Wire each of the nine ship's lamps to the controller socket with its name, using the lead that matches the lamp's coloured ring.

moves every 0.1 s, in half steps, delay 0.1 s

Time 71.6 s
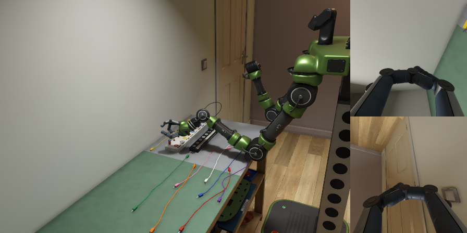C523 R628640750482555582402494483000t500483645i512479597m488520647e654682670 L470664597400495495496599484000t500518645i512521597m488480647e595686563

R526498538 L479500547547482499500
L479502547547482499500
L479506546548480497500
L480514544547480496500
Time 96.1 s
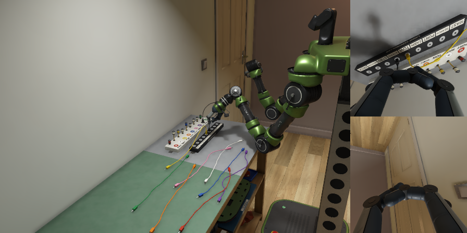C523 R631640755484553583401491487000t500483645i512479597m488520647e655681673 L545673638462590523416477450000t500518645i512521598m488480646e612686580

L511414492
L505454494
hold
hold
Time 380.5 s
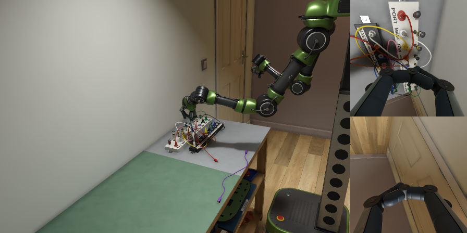C523 R651642785486552584404472502000t500482646i512478597m488520646e697643682 L506664628485594530431468566000t500518645i512521597m488480646e610633582

L516494486462526523500
L516496486462526523500
L517496484462528523500
L517498484464528522500
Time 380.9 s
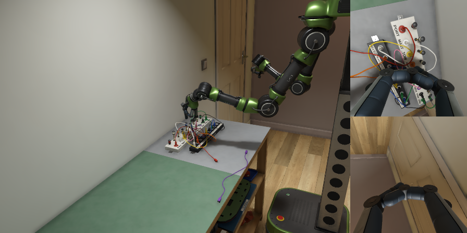C523 R651642785486552584404472502000t500482646i512478597m488520646e697643682 L508664626475596512446476581000t500518645i512521597m488480646e613635583

L518498482464528522500
L518498482465528521500
L517498484463528520500
L517500484463530520500
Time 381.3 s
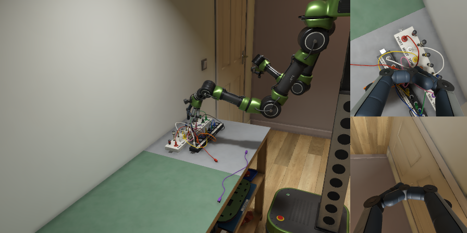C523 R651642785486552584404472502000t500482646i512478597m488520646e697643682 L511664622463593495464490593000t500518645i512521597m488480646e617637583

L515500483463530520500
L516500481463532520500
L516500481463532520500
L516500481464532518500
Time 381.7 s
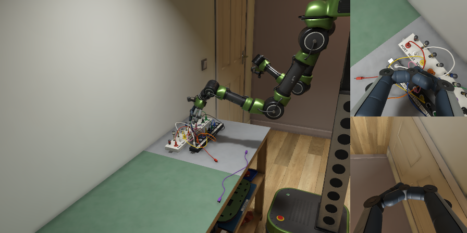C523 R651642785486552584404472502000t500482646i512478597m488520646e697643682 L513664620452587486480505598000t500518645i512521597m488480646e621639583

L518500482464532518500
L518500482465534516500
L518500482465534516500
L517500479465534516500
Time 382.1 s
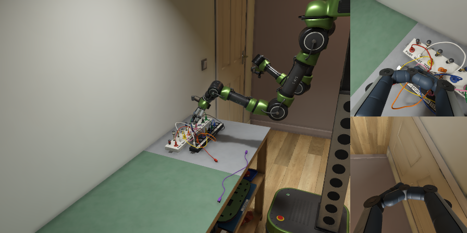C523 R651642785486552584404472502000t500482646i512478597m488520646e697643682 L515664616441578479497524597000t500518645i512521597m488480646e626641582

L517500479466534514500
L517502479466536514500
L516500481466536514500
L517502479466536514500
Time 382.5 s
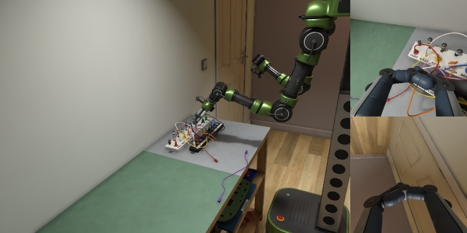C523 R651642785486552584404472502000t500482646i512478597m488520646e697643682 L517664613430568478513543589000t500518645i512521597m488480646e632642580

L515500479467536513500
L515502479467536513500
L515500479468538511500
L517500479468538511500
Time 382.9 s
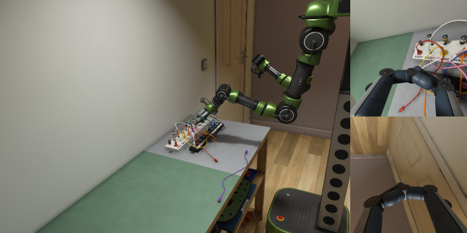C523 R651642785486552584404472502000t500482646i512478597m488520646e697643682 L519664610421559481527560575000t500518645i512521597m488480646e637644578

L517500479468538511500
L517500479468538511500
L515500479469538509500
L515500479469538509500
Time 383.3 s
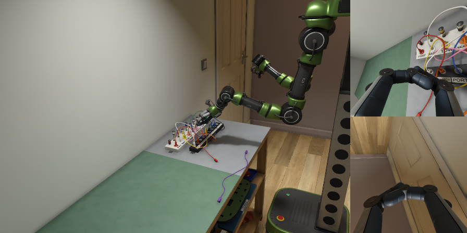C523 R651642785486552584404472502000t500482646i512478597m488520646e697643682 L522664607415551489537574556000t500518645i512521597m488480646e642645576

L513500478469540509500
L515502479468540506500
L515502479468540506500
L515502479469540504500
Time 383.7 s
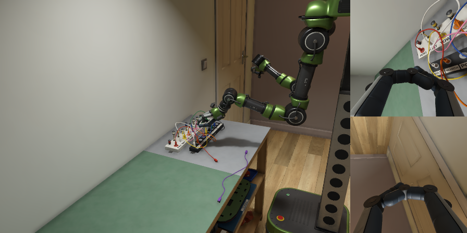C523 R651642785486552584404472502000t500482646i512478597m488520646e697643682 L524664604411546501544584532000t500518645i512521597m488480646e646645574

L515504479469540504500
L513508478469540504500
L513510479469540504500
L512512481470540503500
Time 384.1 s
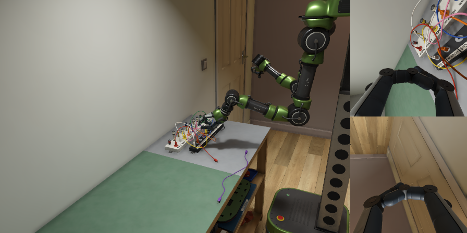C523 R651642785486552584404472502000t500482646i512478597m488520646e697643682 L526666601412545513546588506000t500518645i512521597m488480646e648645573

L511514483470542503500
L510514485470542501500
L508516484470542501500
L508514484470542501500
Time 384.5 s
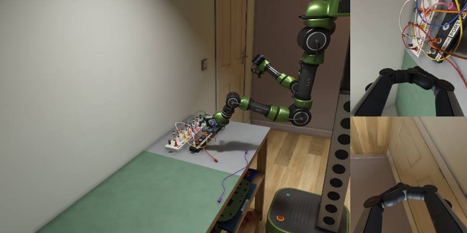C523 R651642785486552584404472502000t500482646i512478597m488520646e697643682 L527668599416548526544588480000t500518645i512521597m488480646e649645573

L507516486470542501500
L507516486470540498500
L509516487470540498500
L509514487470542496500
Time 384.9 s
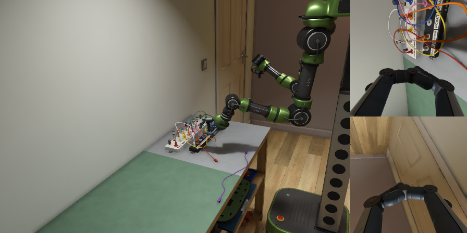C523 R651642785486552584404472502000t500482646i512478597m488520646e697643682 L528671597424553536536582456000t500518645i512521597m488480646e648645573

L510514485470542496500
L507514486470542496500
L507516486471542495500
L507516486471542495500
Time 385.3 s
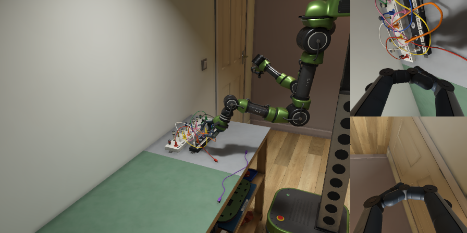C523 R651642785486552584404472502000t500482646i512478597m488520646e697643682 L530674595435562544524572435000t500518645i512521597m488480646e646645573

L507516486472542493500
L507514486470542492500
L506514487470542492500
L506514487470540492500
